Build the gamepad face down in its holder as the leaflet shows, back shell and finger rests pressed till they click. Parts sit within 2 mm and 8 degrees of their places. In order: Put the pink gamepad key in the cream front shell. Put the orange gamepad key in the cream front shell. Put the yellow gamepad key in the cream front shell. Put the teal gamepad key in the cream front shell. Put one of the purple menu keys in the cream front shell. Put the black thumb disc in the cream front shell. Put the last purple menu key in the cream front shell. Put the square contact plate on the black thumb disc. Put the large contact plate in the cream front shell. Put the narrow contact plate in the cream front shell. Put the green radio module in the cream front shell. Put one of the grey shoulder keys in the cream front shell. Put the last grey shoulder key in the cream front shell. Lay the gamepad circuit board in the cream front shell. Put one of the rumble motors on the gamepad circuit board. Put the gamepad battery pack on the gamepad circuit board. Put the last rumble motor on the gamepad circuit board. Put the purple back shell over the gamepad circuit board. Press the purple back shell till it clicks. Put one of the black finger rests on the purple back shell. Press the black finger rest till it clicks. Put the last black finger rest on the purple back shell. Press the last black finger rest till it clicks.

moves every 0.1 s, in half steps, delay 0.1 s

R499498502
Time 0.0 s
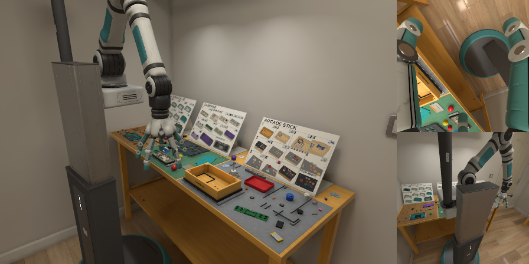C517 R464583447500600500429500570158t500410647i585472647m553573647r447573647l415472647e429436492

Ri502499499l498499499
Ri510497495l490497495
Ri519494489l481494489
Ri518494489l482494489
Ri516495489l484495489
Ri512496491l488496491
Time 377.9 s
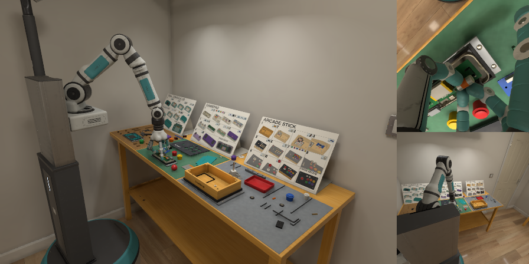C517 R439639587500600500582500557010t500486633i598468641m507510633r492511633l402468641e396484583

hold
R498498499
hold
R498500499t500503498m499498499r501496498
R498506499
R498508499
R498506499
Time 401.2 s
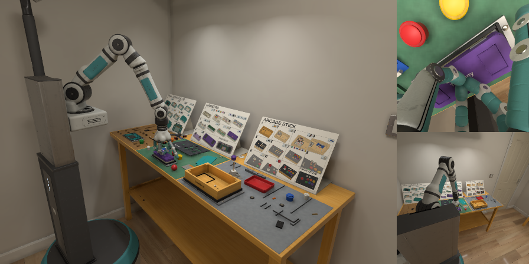C517 R446636578500600500421500438002t500491640i601467639m507506640r493506640l400467640e397484578

R494478498t500486505m508515507r492514507
R496472499i507498494r494510504
R498470499t500498500m501502501r499503501l496499496
R498472499m500499499r501499499l496499496
R498482499t500500501m499498499
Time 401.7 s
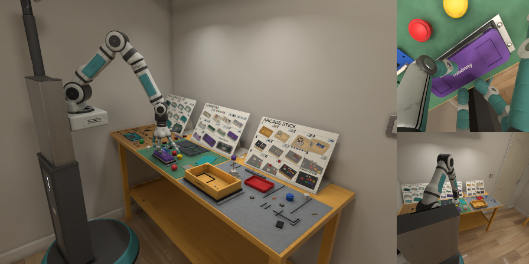C517 R445630578500600500421500438035t500476646i613464629m515522648r485522648l392465633e393480578

R498492499t500500501r501498499
hold
Rm500499500
hold
Rt500494502m504505502r496505502
Rt500474506m515521506r485520506
Rt500453504m528539504r471539504
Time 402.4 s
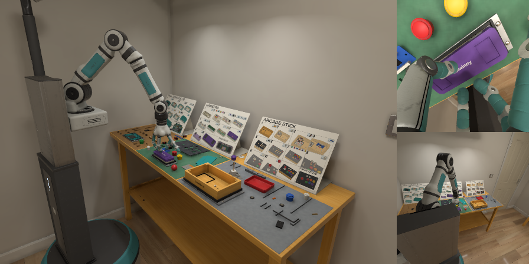C517 R445628578500600500421500438038t500473648i613464629m516522648r484522648l392465634e391479578

Rt500444498m533546498r467545498
Rt500459494m526535494r474535494
Rt500478494
hold
Rr498503499
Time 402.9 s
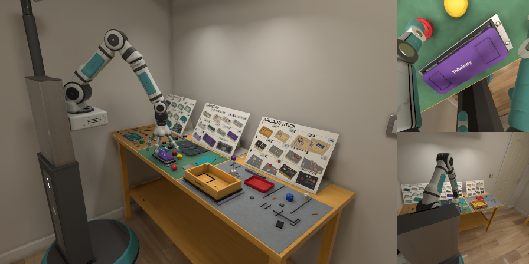C517 R445628578500600500421500438158t500411647i613464629m552571647r448571647l392465634e391479578

hold
hold
R490496515500494500500t500503500m499500500r501499500l495498495
R480492533500484500500t500508500m497497500r503496500
R467492556501472503500t500511500m495494500r505494500
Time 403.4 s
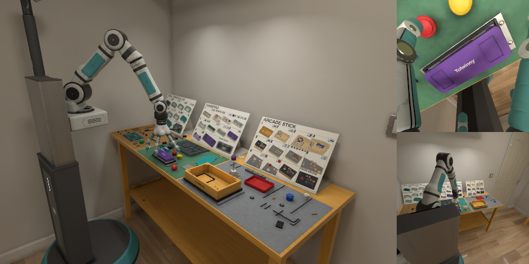C517 R444628580500600500423500436158t500412647i613464629m553572647r448572647l392465633e391479578

R459494572503462503500t500511500m494492500r506493500
R453496585503450503500t500509500m494492500r506492500
R447498591503440503500t500506500m494491499r506492499
R448498589505436504500t500504500m494492499r506491499
R452496582505436504500t500504500m494492500r506491500
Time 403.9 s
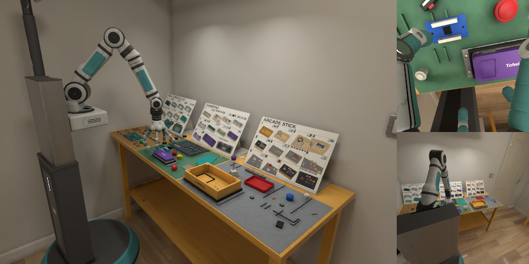C517 R432627602497600501459499409131t500427647i613464629m543559647r457560647l391464632e386476589

R455498577505436504500t500505500m494492500r506491500
R458498574507436505500t500507500m493491500r507491500
R461498571509436506500t500508500m493490500r507491500
R462498569509436504500t500508500m493490500r507491500
R461498566507436503500t500508500m493490500r507490500
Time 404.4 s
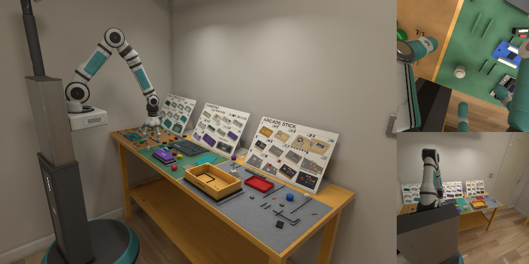C517 R422626621492600502513503401106t500435647i613464629m535548647r465548646l391464632e382475600

R462498564507436503500t500508500m493490500r507490500
R464500563509436504500t500508500m493490496r507490496
R464500563511436504500t500509500m493490492r507490492
R464500563512436503500t500510500m493491489r507491489
R465498561512436503500t500510498m494492490r506492490
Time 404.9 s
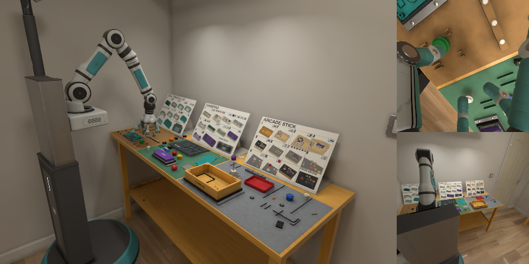C517 R410627641487599503572512432069t500449647i613464629m523531641r477531641l391464632e378476609

R465498561512436503500t500511494m494492493r506492493
R465500561512436503500t500511491m497495497r503495497
R465500561512438503500t500511488m498498499
R465498561514438501500t500510491m498497499r502497499
R465498561514436501500t500510495
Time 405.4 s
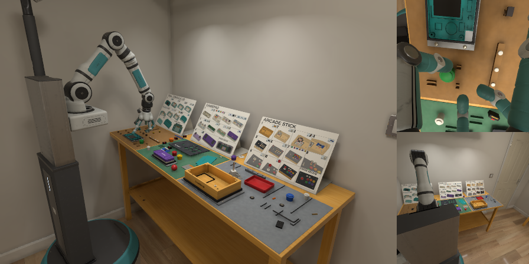C517 R401627659483598505598517487044t500466636i613464629m517523633r483523633l391464632e374478618

R465500561514436501500t500502501i499500500m498497498r502497498l497499497
R464500563514438501500t500507498i497501502m494491494r507491494l499500499
R463500565516438502500t500496499i500500499m500499500r500500501l497499497
R463500567517436500500t500500499m501501502
R462500569517436500500t500501500m502503503r498503503
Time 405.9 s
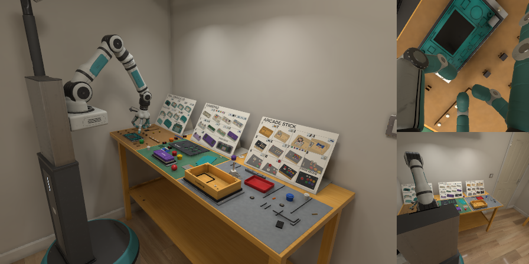C517 R391627677478597507587516547031t500472632i608465634m513517630r487517631l391465633e370481626

R459500570517438500500i504499496m501502501r499502501
R459500572517438500500l496499496
R456500577519438501500
R454502583519440501500
R453504585520442499500
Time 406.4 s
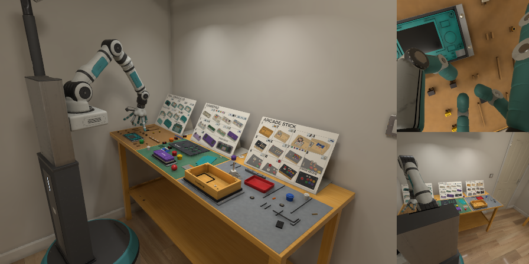C517 R379628699474596508545505589034t500475632i608465634m515520632r486520633l391465632e365487636

R453504585518446498500i504498497
R458504574515458500500
R466504560513468501500i504499496
R475504542508478501500i503499497
R483504526504488500500
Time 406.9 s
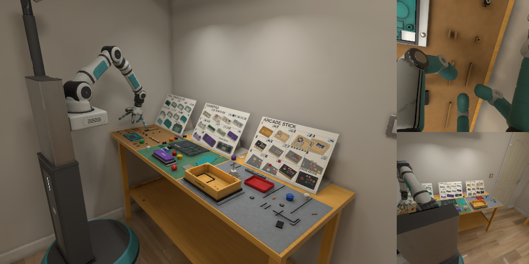C517 R368630719471595509505492600034t500475632i611464631m515520632r486520633l391465632e360496646

R493502512
hold
R501498496502500501500
hold
hold
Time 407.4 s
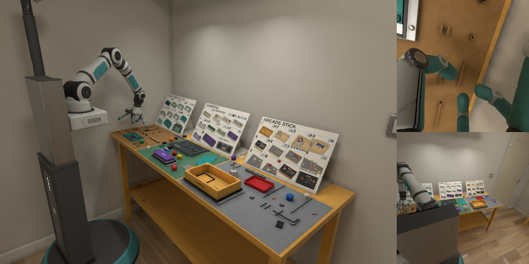C517 R366630722471595509501491600034t500475632i613463629m515520632r486520633l391465632e359499648

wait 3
R501496496
hold
R500498496
hold
hold
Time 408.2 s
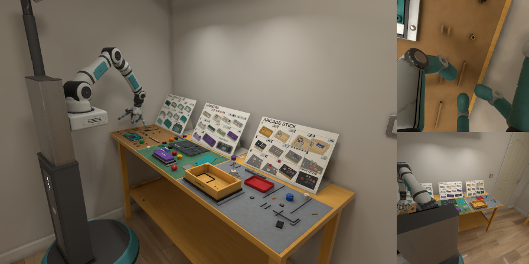C517 R366630722471595509501490600034t500475632i613463629m515520632r486520633l391465632e359498648

R503508497
R504520495
R501528496
R501526498
R501522498
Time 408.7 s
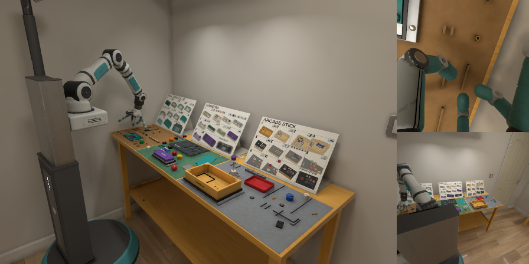C517 R367635721471595509501491600034t500475632i613463629m515520632r486520633l391465632e360501649

R501514498
R500508496
R499504497
R495500502
R491498507l494498495
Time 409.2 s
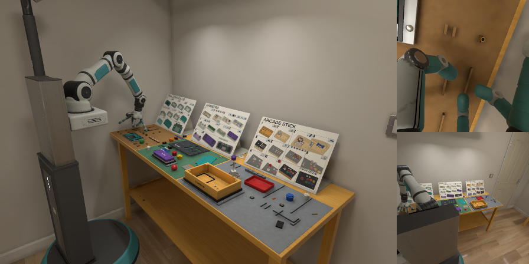C517 R367639722471595509501490600034t500475632i613463629m515520632r486520633l390464632e360504651

R487498510
R487498510l497499497
R489498511l500500499
R490498509l501500501
R494498504
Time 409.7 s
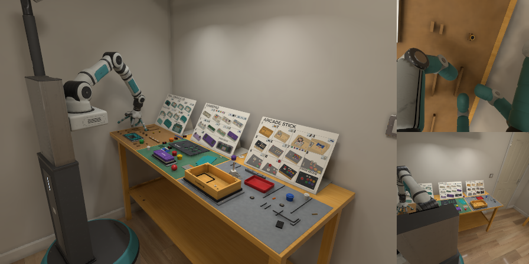C517 R364639725471595509501491600034t500475632i613463629m515520632r486520633l387463628e359505652

hold
R501492496
R503486493
R503478493
R502472494
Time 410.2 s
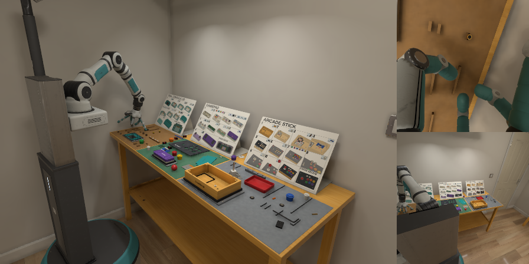C517 R363637725471595509501490600034t500475632i613463629m515520632r486520633l387463629e358504652

R501464496
R501464498
R501476498
hold
R500498496
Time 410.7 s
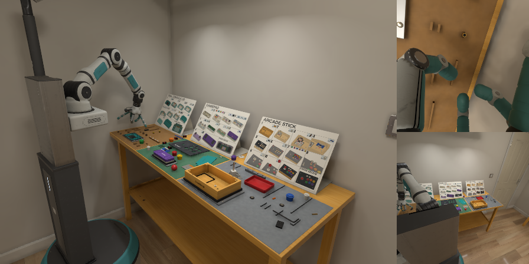C517 R364630725471595510501490600034t500475632i613463629m515520632r486520633l387463629e358500649

hold
R503496497
R516492498500496496500
R532490495499492491500
R548492493500486485500
R563496493498478478500
R569504493496474473500
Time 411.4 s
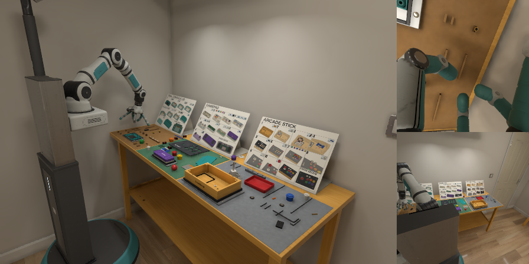C517 R370629724476597507494491599034t500475632i613463629m515520632r486520633l387463629e359499649

R569510493496472473500
R563516493496476477500
R554520494497482481500
R537524493496490488500
R519522495498496493500
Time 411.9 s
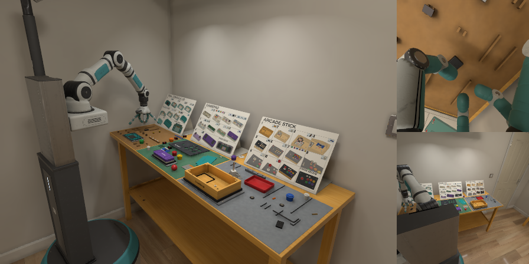C517 R387632723495600501472498596034t500475632i613463629m515520632r486520633l387463629e362504650

R508512497
hold
hold
hold
R497508497500496500500
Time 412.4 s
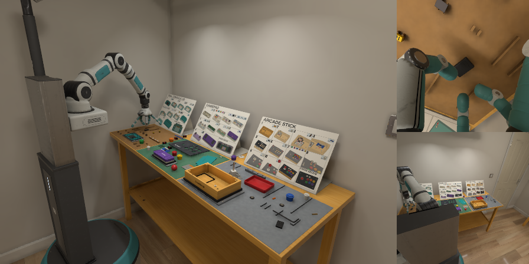C517 R392636723500600500469500595034t500475632i613463629m515520632r486520633l387463629e362506651

R495520496500494500500
R497528497500494500500
R497528497500494500500
R499524497
R499520497
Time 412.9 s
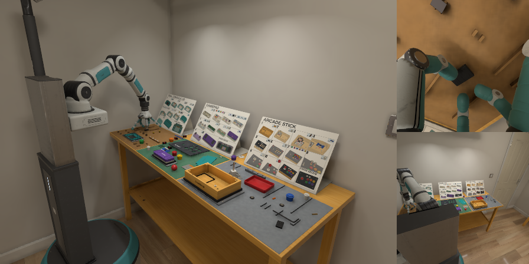C517 R391643722500600499464501593034t500475632i613463629m515520632r486520633l387463629e363510653

R500514496
R500508496
R501504496
R501502498
hold
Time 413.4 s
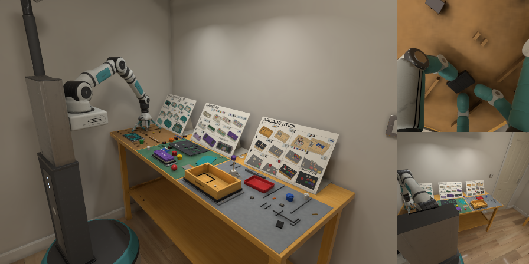C517 R391646722500600500464500593034t500475632i613463629m515520632r486520633l387463629e363512654

hold
Rt500501500m499499500r501498500
Rt500505500m497497500r503496500
Rr503496500
Rm498496501r503496500
Rt500504501m498496501r503496500
Rt500504500m498496500r503496500
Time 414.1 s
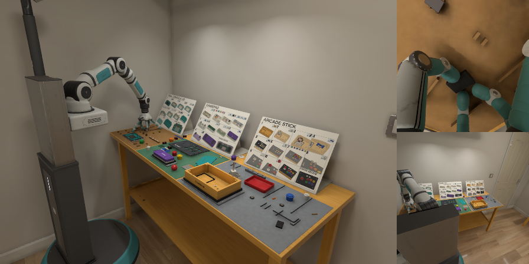C517 R391646722500600500464500593026t500479632i613463629m512518632r488517633l387463629e363513654

Rt500499500m499499499r500499499
Rt500501498i498501502m498498497r501497497l502501502
Ri495502505l505502505
R500494496t500503499i494502505m499498499l506502505
R500490496t500503499i494502505l505502505
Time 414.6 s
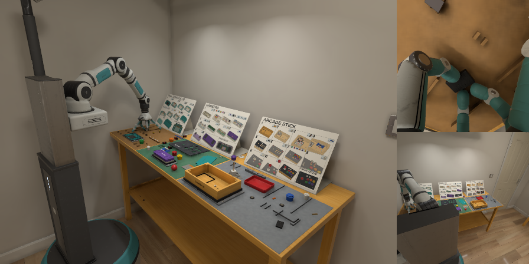C517 R391646722500600499464500593023t500479633i611464631m511516632r489515633l389464630e363513654

R501484498
R501480498t500503498i496501503m500498500r501498499l504501503
R499476497i496501503l502500501
R499476497
R501478498r500497499l502501501
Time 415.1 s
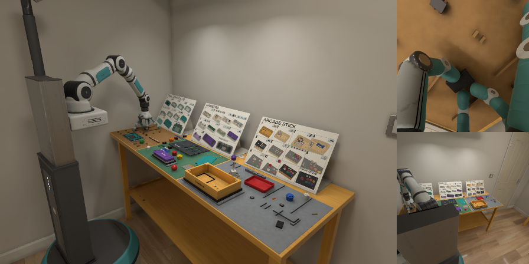C517 R391642722500600500464500593022t500480633i604466637m511515633r490516633l396466636e363510653

R501480498
R501486498
hold
hold
R505490483m501497498l501500501
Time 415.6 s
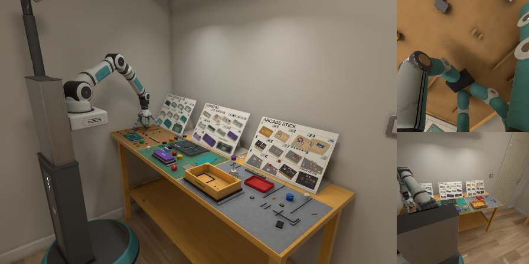C517 R391639722500600500464500593022t500479633i602467638m511515633r489515633l397467637e362507652

R512482464
R523480442502498501500
R530484424500496500500
R537486407500496500500
R541486398500496500500
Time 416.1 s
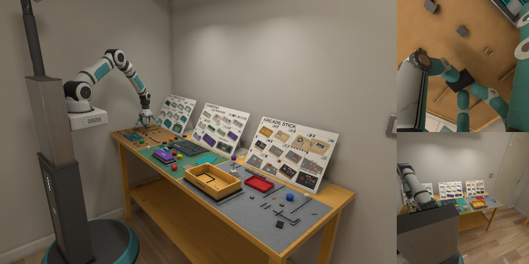C517 R395635711500600500463500593022t500479633i602467638m511515633r490515633l398467638e365500646

R542488394500494500500
R542490394498494499500
R540492393498494499500
R539492395498494499500
R541494396498494499500t500504497m501498500r499498500
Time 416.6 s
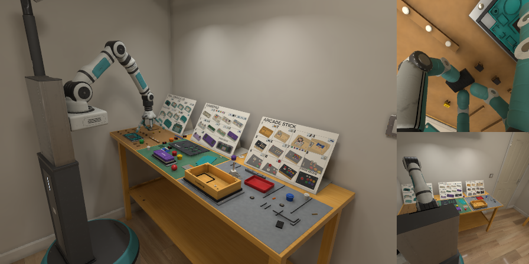C517 R407633683500600500458500591022t500479633i602467638m511515632r490515633l398467638e371488633

R544494395499494502500
R542494394499494502500
R542494394498492499500
R541496396498492499500
R539496395498494499500
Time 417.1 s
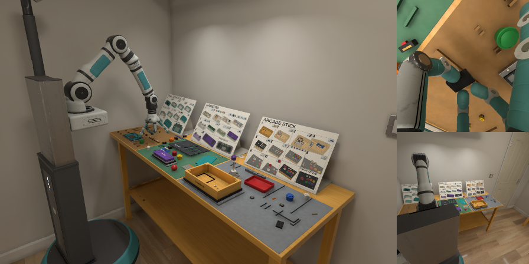C517 R418632655499600500452500588023t500480633i602467638m511515633r489516634l398467638e379482619

R541496396498494499500
R542496394498492499500
R542498394500492500500
R541496396500494500500
R541496396498494499500
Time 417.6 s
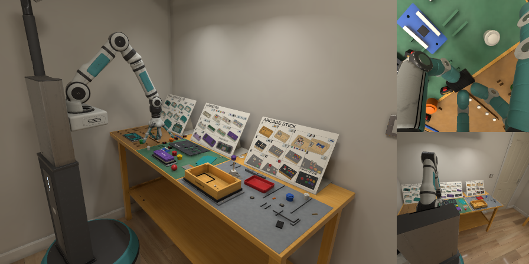C517 R428631629499600499447500585023t500480633i602467638m511516633r489516634l398467638e386479604

R541498396498494499500
R541500396498494499500
R541498396498494499500
R539498395498494499500r500497498
R539500397498494499500
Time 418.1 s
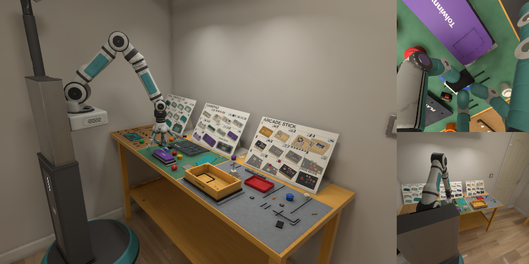C517 R441631598499600499441500581023t500480633i602467638m511516633r489516634l398467638e391480589

R538500403
R533500412498498499500
R527502427498498499500
R521504442498498499500
R511510466
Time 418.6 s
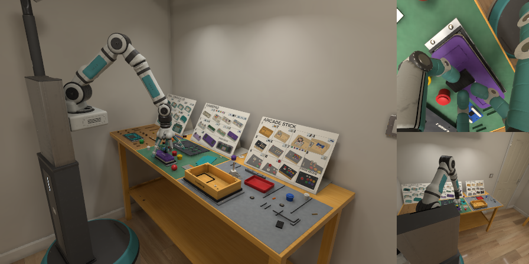C517 R451631573499600499439500579023t500480633i602467638m511515633r489516633l398467638e396483575

R503518486
R501514498
hold
hold
hold
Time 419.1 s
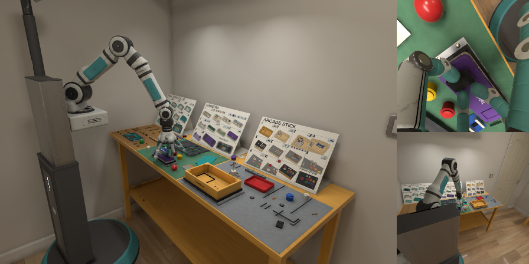C517 R453635568499600498438501579023t500480633i602467638m511515633r489516633l398467638e398486573

hold
hold
R496498500
R495498502
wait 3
R498502499503500499500
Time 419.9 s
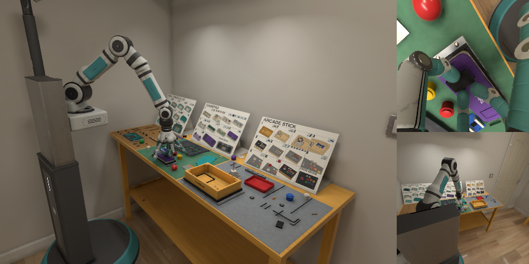C517 R453635568499600498438501579023t500480633i602467638m511515633r489516633l398467638e398486573

R500508500
R498508499502500501500
hold
hold
hold
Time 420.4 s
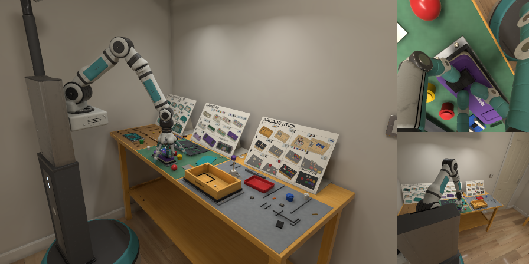C517 R453636569499600500438500579023t500480633i602467638m511515633r489516633l398467638e399487573

Rt500502499m500499499r500498499
Rt500499500m500499500r501500500
Rm500501500r500501500
Rt500499500m501501500r499501500
Rt500498500i502499498m502503500r497503500l497499498
Rt500498500i506498495l493498495
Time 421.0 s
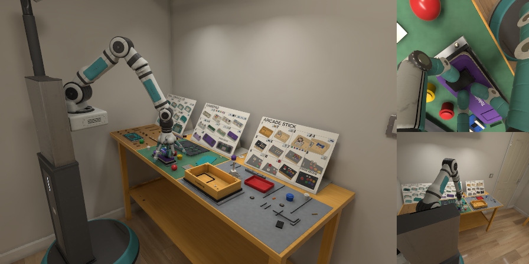C517 R453636569499600500438500579024t500479633i602467638m512516633r489516633l398467638e399487573

Ri508497493l492497493
Ri508498494l493498494
hold
R498494499i503499497m500500499r500500499l496499497
R498488499
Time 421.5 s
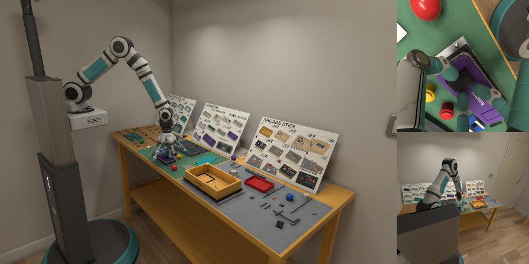C517 R453636569499600500438500579029t500477633i612464630m513518633r487519633l389464631e399487573

R498482499
R497478501i504499496
R497476501i504499496
R498480499
R498488499i504499496
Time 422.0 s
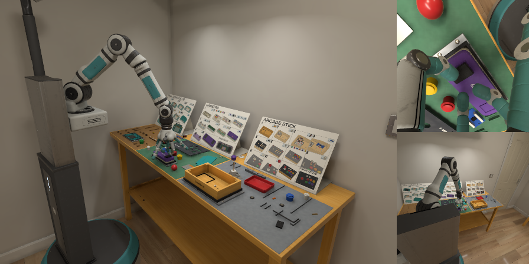C517 R453631569499600500438500579029t500477633i610464632m513518632r487518632l387463629e397484573

R498496499i504499496
hold
hold
R500502500501500498500t500504500i503499497m498497500r502497500
R501508498t500507500m496495500r504494500
R501510498t500510500m494492500r506492500
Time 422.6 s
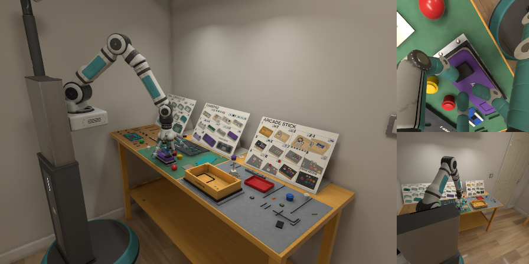C517 R453631569500600500438500579026t500479633i610465632m512517632r488517633l387463629e396484573

R501510498t500504500m499498500r502498500
R500510500t500507495i501499499m496494496r504495496l501500501
R498510499t500501500i503499497m499499500r501499500l500500499
R497510501t500504501m498497501r502496501
R497510501m498498502
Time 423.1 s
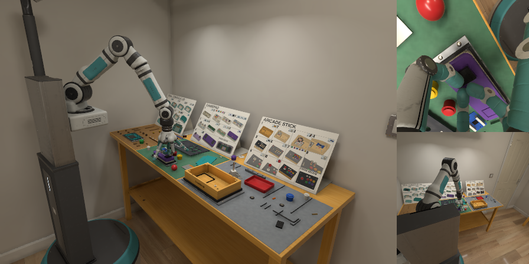C517 R454634568500600500438500579010t500488631i611464631m508511631r492511632l388464630e398486573

R498510499t500508495i500500499m495494495r504494495l500500499
R498510499t500501500i502499498m499499500r501499500l497499497
R498510499i504499496l498499498
R498510499i503499498r501502502l495499496
R498516499t500497502i503499497r501502502l497499498
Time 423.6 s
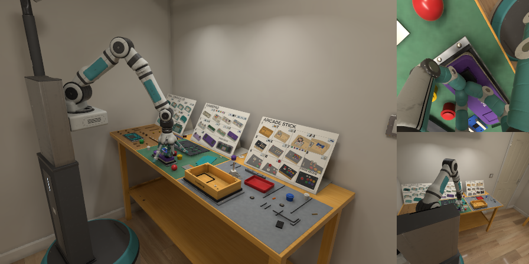C517 R454637569500600500438500579002t500492630i611464631m507507631r493507631l392465633e400488572

R498520499t500496503m499502503r502503503l496499496
R496524499t500496504
R496528499t500499502i499500500m499501501r501502501l499499499
R499532497t500502499i495501504m498499499r503500499l504501503
R499536497t500505498i494502505m496497498r504498498l506502505
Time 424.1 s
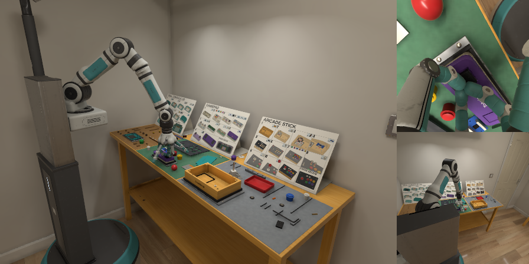C517 R454637569501600500438500579002t500492629i612464630m507507629r493506629l388463629e400488573

Rt500507496i494502505m494495497r506495497l506502505
R496532499t500510494i494502505m492492495r508492495l506502505
Rt500510494i494502505m493492495r508492495l506502505
Ri494502504l506502504
Ri494502504l506502504
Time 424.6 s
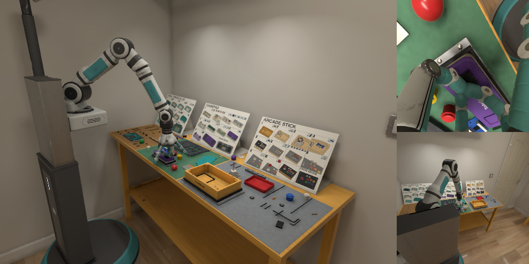C517 R454638568501600500438500579000t500495627i603466637m506505626r494505627l397466637e401489572

Rt500509494i494502504m493493496l506502504
R496522499t500506497i499500501m495496498r506495498l501500501
R496512500t500497501i508498495m500502502r501502502l492498495
R496500499t500489505i512496491m504508505r497508505l488496491
R496490499t500488506i512496491m504509506r496509506l490497492
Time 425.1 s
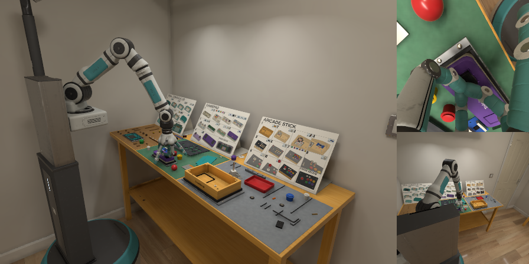C517 R454638569500600500438500579000t500494627i603467638m506505627r494505627l397467638e400489572

R496478499t500488506i508497493
R496470500t500491504r497505503l496499497
R497468501t500498501r499502501
R498472499t500502499r500501500
R498480499l496499496
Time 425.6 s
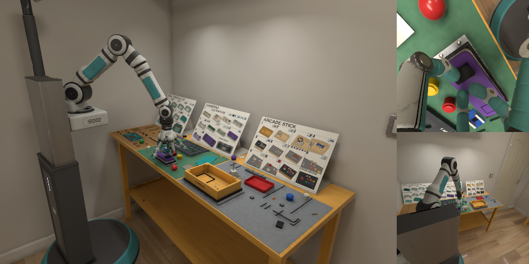C517 R454631568500600500438500579020t500480634i613463629m510514633r490514633l390465632e397485573

hold
Rl498499498
hold
Rt500499500m501501500r499500500
R498486499t500496500m503504500r497503500
R498474499t500492500m505506500r495506500
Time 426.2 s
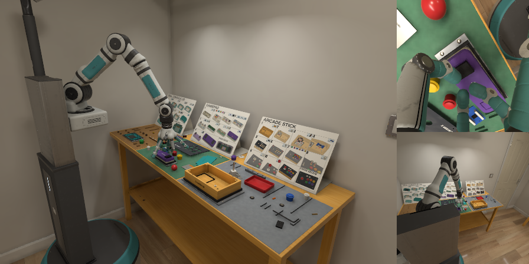C517 R454630568500600500438500579018t500483633i613463629m510514633r490514633l387463629e396483573

R498478499m504506500
hold
R498496499
R498498499
hold
